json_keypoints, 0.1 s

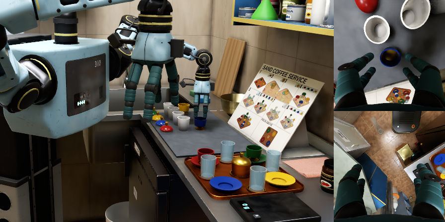R 422 -265 335, 0 0 -100, 0 100 0, 112, tips 19 -66 131, 19 66 131, -19 66 131, -19 -66 131. L 260 614 82, 1 0 -100, -23 97 0, 64, tips 19 40 131, 19 -40 131, -19 -40 131, -19 40 131. Base. Camera 710 -939 526, -35 90 -27, 93 37 3
{"right": {"points": [422.7, -264.9, 454.6, 422.3, -330.9, 334.7, 422.4, -199.2, 334.5], "thumb": [18.6, -65.9, 131.1], "index": [18.6, 65.8, 131.2], "middle": [-18.6, 65.8, 131.2], "ring": [-18.6, -65.7, 131.2]}, "left": {"points": [259.4, 614.0, 201.8, 250.3, 654.3, 81.6, 269.9, 572.7, 82.0], "thumb": [19.1, 39.8, 130.7], "index": [18.6, -40.3, 131.2], "middle": [-18.6, -39.9, 131.3], "ring": [-18.6, 39.7, 130.7]}, "base": [0.0, 0.0, 0.000]}

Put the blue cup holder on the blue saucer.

{"right": {"points": [423.4, -264.8, 454.5, 422.9, -330.8, 334.5, 423.1, -199.1, 334.4], "thumb": [18.6, -65.8, 131.2], "index": [18.6, 65.7, 131.2], "middle": [-18.6, 65.7, 131.2]}, "left": {"points": [257.6, 616.6, 199.3, 247.9, 657.5, 79.3, 267.6, 576.0, 79.2], "thumb": [19.1, 40.7, 130.7], "index": [18.6, -40.1, 130.5], "middle": [-18.6, -40.2, 131.3], "ring": [-18.6, 40.3, 130.8]}, "base": [0.1, 0.0, 0.000]}
